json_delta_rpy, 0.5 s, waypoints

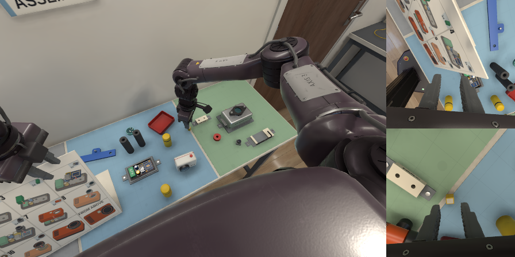R 535 -206 58, -1 -1 -100, -71 71 0, 30. L 400 222 310, 1 1 -100, 89 -45 1, 28. Base. Camera 118 -28 717, 49 -24 -84, -43 -90 0

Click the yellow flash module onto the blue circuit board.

{"right": {"position": {"x": 0.6, "y": -1.6, "z": -0.6}, "rotation": {"roll": 0.1, "pitch": 0.0, "yaw": 0.0}}, "left": {"position": {"x": 2.6, "y": 4.2, "z": 4.3}, "rotation": {"roll": -0.7, "pitch": 0.9, "yaw": -0.5}}, "base": {"forward": 0.0, "left": -0.2, "turn_left": 0.0}}
